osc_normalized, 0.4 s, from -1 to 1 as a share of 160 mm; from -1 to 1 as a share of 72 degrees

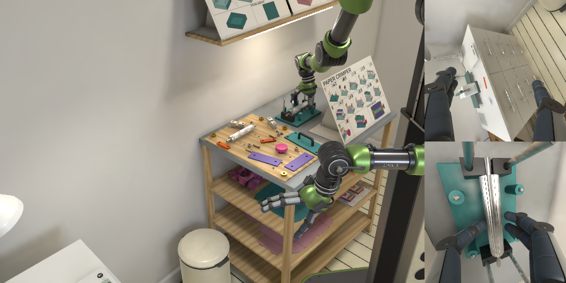R 92 -740 60, 23 -25 -94, 57 -75 34, 30, tips 0 -23 145, 12 23 146, -12 23 147. L 417 190 198, 76 -7 -65, -64 6 -76, 126, tips 0 75 145, 12 -74 147, -12 -74 147. Base. Camera 657 1027 996, -6 -85 -52, -99 10 -6

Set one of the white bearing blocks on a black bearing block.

[0.055, 0.026, 0.475, 0.002, 0.011, 0.055, 0.45, 0.000, -0.011, 0.007, 0.000, 0.000, 0.000, 0.000, 0.011, 0.000, -0.001, 0.004, -0.001, 0.000, 0.000, 0.000, -1.00, 0.000, 0.000, 0.000, 0.000, 0.000, 0.000, 0.000, 0.000, 0.000, 0.000, 0.000, 0.000]
